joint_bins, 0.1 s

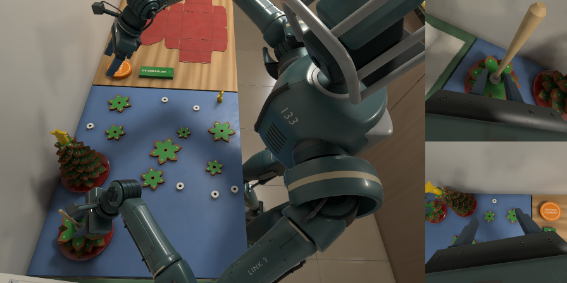R joints 111 50 -101 99 -97 64 38, 584 -212 267, 56 14 -81, 26 -97 1, 81. L joints 67 39 -79 94 -152 72 76, 620 215 75, 69 18 -71, 24 -97 0, 36. Torso joints 367. Base. Camera 308 422 829, -5 -55 -84, -100 -1 6

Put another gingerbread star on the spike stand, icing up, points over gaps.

127 128 127 134 123 128 137 188 128 131 129 135 129 132 129 84 128 128 128 128
